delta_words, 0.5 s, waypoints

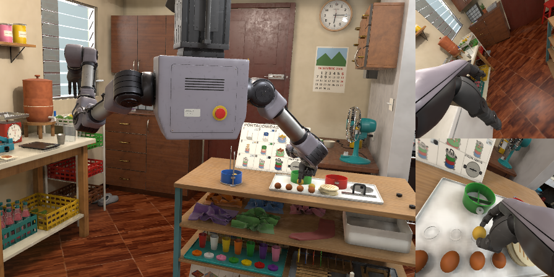R 501 525 1839, -17 98 5, 62 6 78, 14, tips 14 26 124, 22 65 126, 5 44 71, -11 40 63, -27 38 56. L -577 143 1720, 0 100 0, 23 0 -97, 96, tips 15 12 123, 26 -105 124, 5 -106 125, -16 -106 122, -40 -102 103. Base. Camera 1357, 1 18 98, 100 -4 0

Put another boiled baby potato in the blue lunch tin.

R left 97 up 52 away 23 cw 5 close 14t501508499i499493499m500500495r500501497l500501497 B500500500
